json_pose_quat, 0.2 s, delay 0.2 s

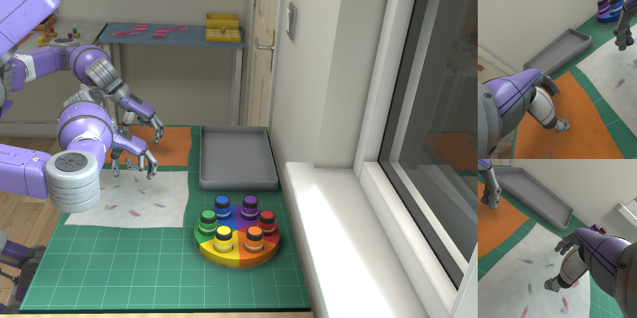R 470 16 58, 0 0 -100, 100 -4 0, 68, tips 15 5 124, 24 88 125, 6 89 125, -10 40 66. L 479 211 58, 0 0 -100, -100 5 0, 68, tips 15 -5 124, 23 -89 126, 7 -89 126, -10 -40 66. Base. Camera 602 -1057 722, 12 86 -50, 99 -10 5
{"right": {"position": [0.470, 0.016, 0.058], "rotation": [0.000, 0.721, 0.693, -0.001], "gripper": 0.068, "thumb": [0.015, 0.005, 0.124], "index": [0.024, 0.088, 0.125], "middle": [0.006, 0.089, 0.125], "ring": [-0.010, 0.040, 0.066]}, "left": {"position": [0.479, 0.211, 0.058], "rotation": [0.001, -0.690, 0.724, -0.001], "gripper": 0.068, "thumb": [0.015, -0.005, 0.124], "index": [0.023, -0.089, 0.126], "middle": [0.007, -0.089, 0.126], "ring": [-0.010, -0.040, 0.066]}, "base": [0.000, 0.000, 0.000]}

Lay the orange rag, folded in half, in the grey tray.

{"right": {"position": [0.471, 0.016, 0.057], "gripper": 0.069, "thumb": [0.015, 0.006, 0.124], "index": [0.024, 0.089, 0.125], "ring": [-0.010, 0.040, 0.067]}, "left": {"rotation": [0.001, -0.689, 0.725, -0.001], "gripper": 0.069, "index": [0.023, -0.089, 0.125], "middle": [0.006, -0.089, 0.126], "ring": [-0.010, -0.040, 0.065]}, "base": [0.001, 0.066, -0.015]}
